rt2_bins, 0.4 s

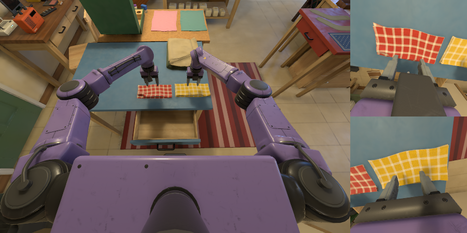R 637 -121 851, 0 0 -100, 1 -100 0, 57. L 613 146 882, 0 0 -100, 1 -100 0, 56. Base. Head 0 66. Camera 110 0 1486, 41 0 -91, 0 -100 0

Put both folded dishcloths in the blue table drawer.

0 127 126 119 128 128 130 110 133 130 108 128 126 128 104 128 128 128 128 128
